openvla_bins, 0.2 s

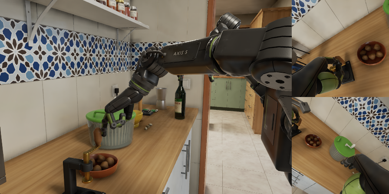R 189 -70 816, 0 99 17, -95 -6 32, 96, tips 15 -12 123, 21 106 124, 4 106 125, -13 107 122, -28 104 102. L -65 104 605, 6 98 17, 100 -4 -9, 0, tips 33 -78 95, 29 -104 123, 5 -40 64, -10 -38 58, -22 -37 55. Camera 1294, 1 -99 -17

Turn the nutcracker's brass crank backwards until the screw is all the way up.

127 128 128 128 128 128 255 128 128 128 128 128 128 128 128 128 128 128 128 128 128 128 137 120 124 128 128 128 0 128 128 128 128 127 127 128 128 128 128 128 128 128 128 128
